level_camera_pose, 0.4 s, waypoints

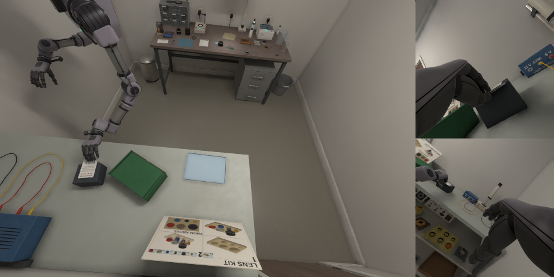R -1008 763 834, 3 87 -50, 6 -50 -86, 92, tips 15 -7 124, 25 100 126, 5 100 125, -16 100 122, -39 98 105. L -615 856 348, 9 58 -81, -6 82 58, 0, tips 15 -40 124, 21 -54 125, 5 -55 126, -11 -52 122, -29 -50 110. Base. Camera 938, 6 86 51, 100 -7 0
R248691459503587450506450414092t500500500i500500500m500500500r500500500l500500500 L346714337509558419494582558000t500500500i500500500m500500500r500500500l500500500 B500500500

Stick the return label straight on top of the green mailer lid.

Ri500501500l499501500 L346711336509558419494581558000t501490497i500506498m500504498r500504498l500499500 B500499500
